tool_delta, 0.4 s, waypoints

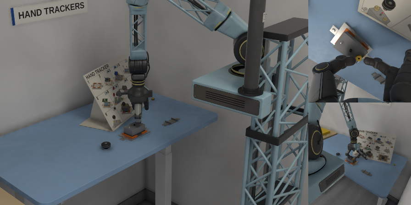R -73 881 1951, 0 100 0, 4 0 100, 20, tips 0 -23 157, 30 125 157, 0 21 160, -30 124 157. Base. Camera 1791, 0 38 93, 100 0 0

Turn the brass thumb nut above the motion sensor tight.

R500499502500501431500t500500500i500500500m500501501r500500500
